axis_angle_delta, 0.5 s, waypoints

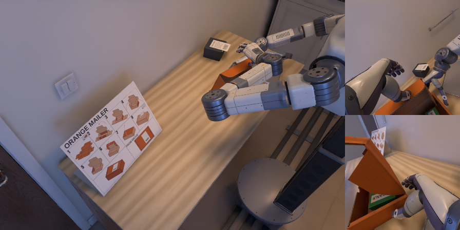R 462 -107 59, -39 62 -68, 83 56 4, 81, tips 15 -1 125, 21 94 126, 4 95 126, -12 96 122, -27 96 107. L 426 -53 263, 44 -31 -85, -77 37 -53, 57, tips 15 -12 124, 21 -84 125, 4 -84 125, -13 -84 121, -28 -86 109. Base. Camera 52 971 1103, 40 -48 -78, -77 -64 0

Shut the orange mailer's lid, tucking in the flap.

right position: 0.0 0.0 0.0; gripper: 8.1; thumb: 0.0 0.0 0.0; index: 0.0 0.0 0.0; middle: 0.0 0.0 0.0; ring: 0.0 0.0 0.0; little: 0.0 0.0 0.0
left position: -5.0 1.2 -5.3; rotation: 0.23 0.97 0.00 8.7; gripper: 6.0; thumb: 0.0 0.3 0.0; index: 0.0 0.0 0.0; middle: 0.0 0.0 0.0; ring: 0.0 0.0 0.0; little: 0.0 0.0 0.0
base: 0.0 0.0 0.0
